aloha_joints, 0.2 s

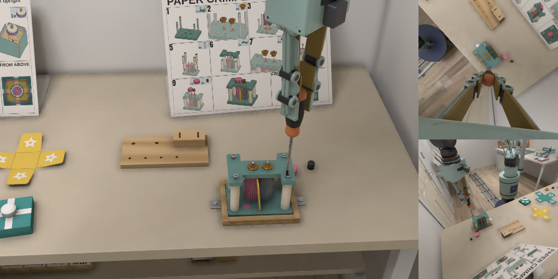R joints 57 33 83 0 64 -99, 489 -701 287, 0 0 -100, 67 -74 0, 29. Torso joints 46. Base. Camera -322 -510 869, 77 -3 -63, -5 -100 0
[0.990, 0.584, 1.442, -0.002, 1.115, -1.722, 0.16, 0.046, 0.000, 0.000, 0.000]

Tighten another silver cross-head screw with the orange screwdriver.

[0.989, 0.585, 1.449, -0.003, 1.107, -1.373, 0.12, 0.046, 0.000, 0.000, 0.000]
